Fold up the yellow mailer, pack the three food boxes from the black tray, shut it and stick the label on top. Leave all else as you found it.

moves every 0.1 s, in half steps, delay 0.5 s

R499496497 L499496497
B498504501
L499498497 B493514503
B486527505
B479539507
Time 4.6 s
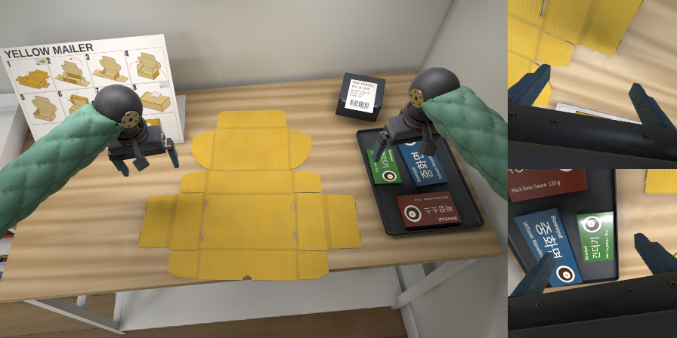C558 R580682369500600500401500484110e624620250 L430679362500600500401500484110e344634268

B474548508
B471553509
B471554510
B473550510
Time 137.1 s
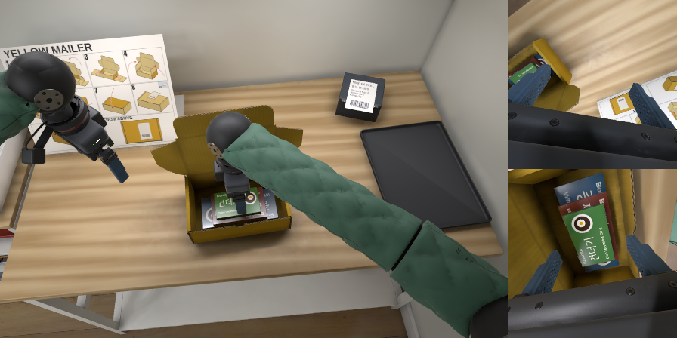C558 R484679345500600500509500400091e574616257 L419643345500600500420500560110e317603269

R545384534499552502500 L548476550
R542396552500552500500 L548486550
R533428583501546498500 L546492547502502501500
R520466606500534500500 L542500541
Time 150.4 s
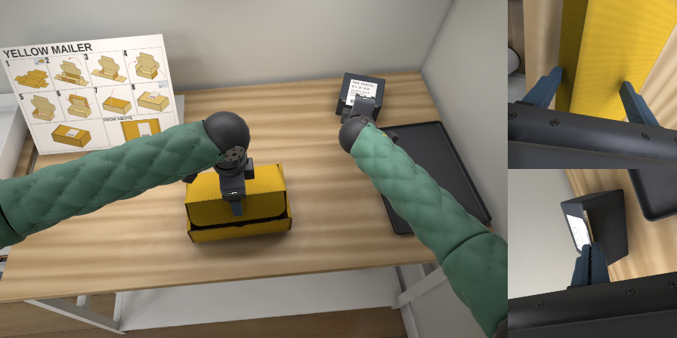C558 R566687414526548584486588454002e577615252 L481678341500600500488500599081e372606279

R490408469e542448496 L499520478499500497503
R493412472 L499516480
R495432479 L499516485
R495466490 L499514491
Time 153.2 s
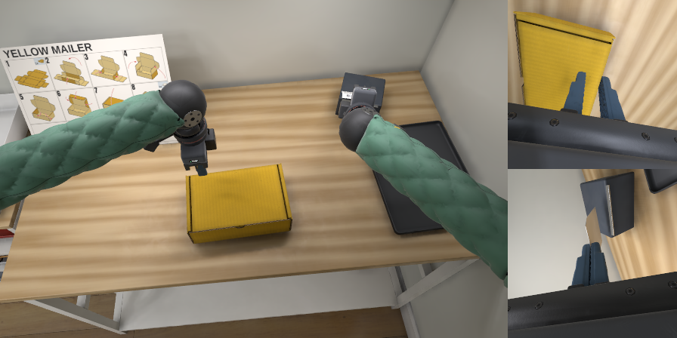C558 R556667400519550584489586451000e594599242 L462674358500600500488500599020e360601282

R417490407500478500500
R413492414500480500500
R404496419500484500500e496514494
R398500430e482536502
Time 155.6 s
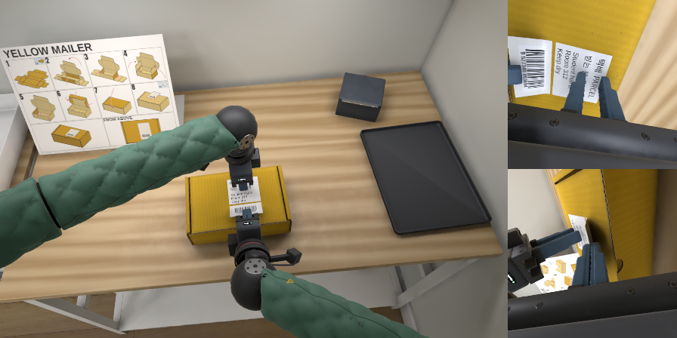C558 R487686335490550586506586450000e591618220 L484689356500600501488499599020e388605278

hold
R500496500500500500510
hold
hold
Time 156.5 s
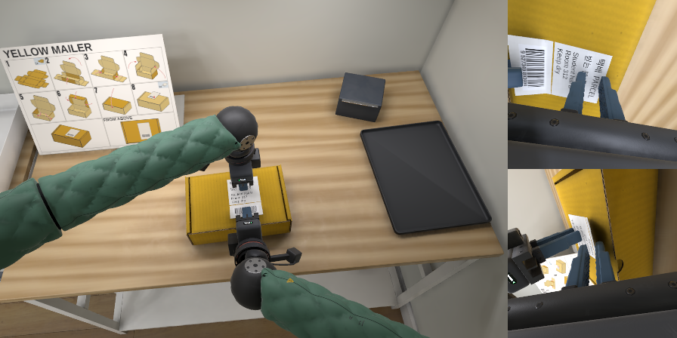C558 R487686335490551586506586450010e591618220 L484689356500600501488499599020e388605278

R530456413500500500540 L500512496
R541442419500500500532 L500500496
R543440431494500498529 L500486489
R539446448482500496500 L501470475
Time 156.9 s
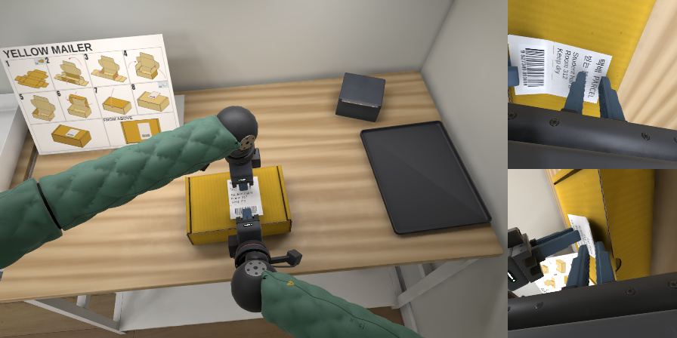C558 R488685332489550586506586450010e592617219 L485689356500600501488499599019e388605278

R532456461470500495517 L502460456
R530458471463500495500 L505470436
R529460473463500495515 L505490429
R531464475463500495500 L507512441
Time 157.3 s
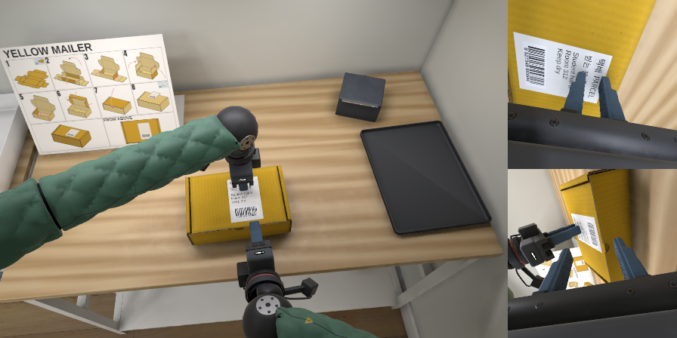C558 R494677316489550586506586450059e602604211 L485689356500600501488499599020e388605278

R525470479470500495500 L504524465
R515482489 L504528484e526506493
L500526494
L498522499
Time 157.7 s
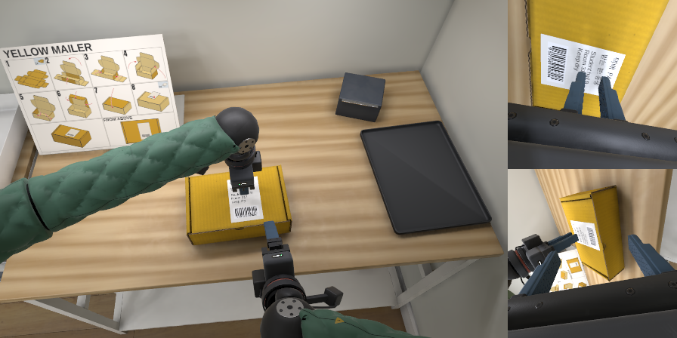C558 R501668307490565576508576436095e611584216 L485684349500600500488500599020e381606278

L497518497
hold
hold
hold
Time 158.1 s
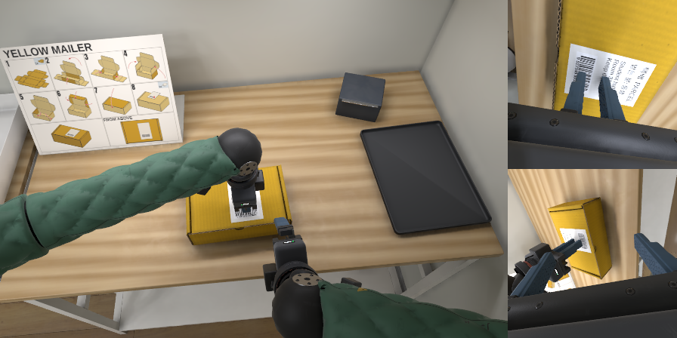C558 R506662304492578562510562422110e614568221 L487688340500600500488500599020e379610276

hold
hold
R500500500
hold
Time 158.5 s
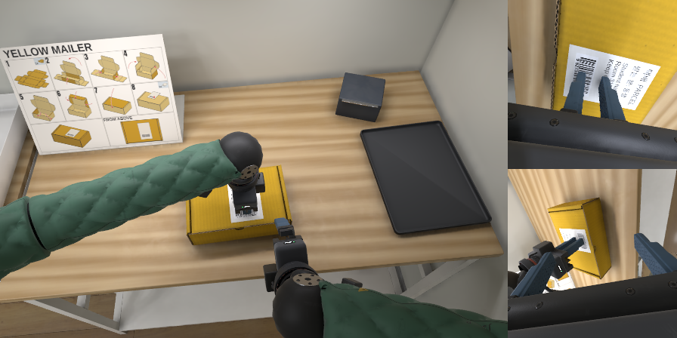C558 R506662303492579561510562422110e614568221 L487689340500600501488499599020e380610276

hold
R498496499
hold
L495514496
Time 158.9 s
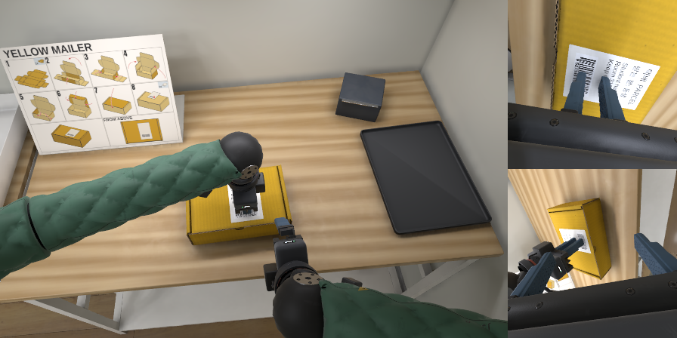C558 R506663304492579561510562422110e614568221 L487689340500600501488499599020e380610276

L493492495
L487460495498498499509
L472426490498496499500
L452404480500494500527
L427414473500488500500e423480512
L409432468500484500518e411488503
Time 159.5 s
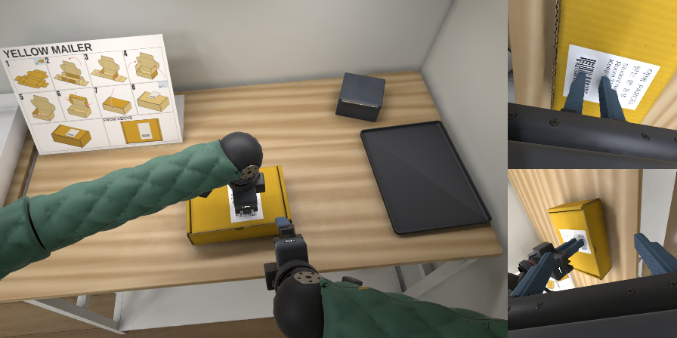C558 R506663304492579561510562422110e614569221 L487689340500600501488499599020e380610276

L401450467498482499500e408498494
R501500498 L397454466498480499518
L397456466499480502500
L399460467499480502517
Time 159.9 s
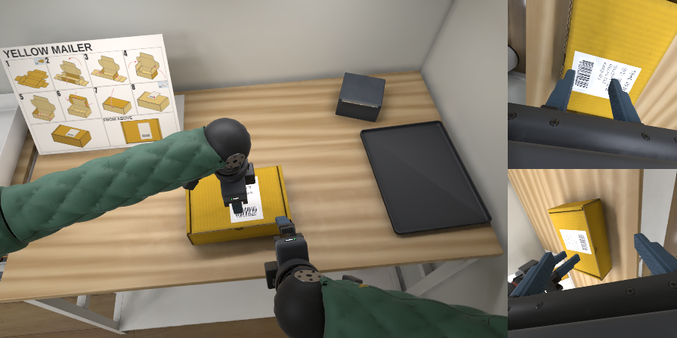C558 R506663304492579561510562422110e614568221 L480676338500600501485499599047e370608278

L399458467497480501500
L402460466498482499509
L415464470500484500500e429492480
L432472477500486500500
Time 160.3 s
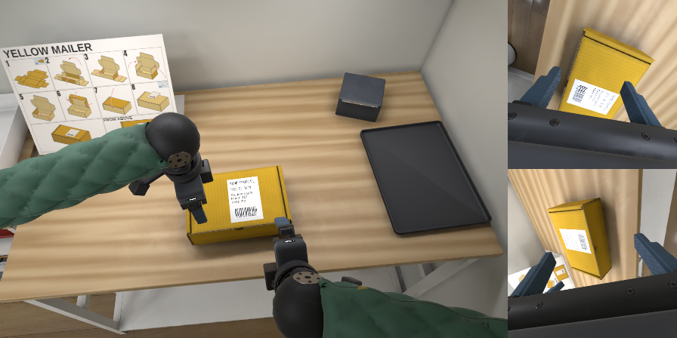C558 R506663304492579561510562422110e614568221 L460665332501600501472500596083e348607277

L458482486
hold
hold
hold
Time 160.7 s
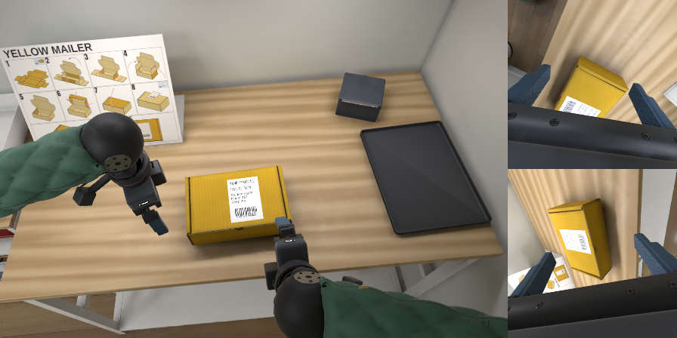C558 R506663304492579561510562422110e614568221 L440658326501600501459500591110e328607271

hold
hold
hold
hold
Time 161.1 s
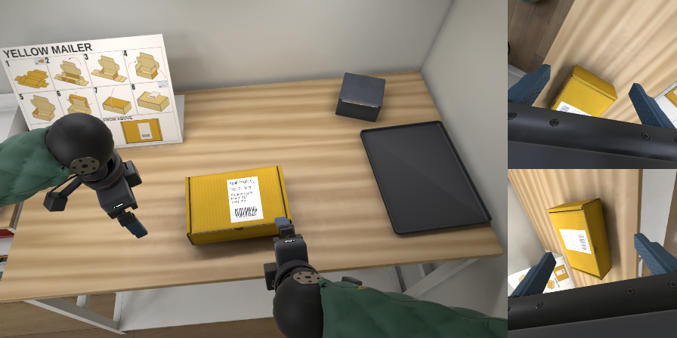C558 R506663304492579561510562422110e614568221 L433655324501600500455500589110e319606268

hold
hold
hold
hold
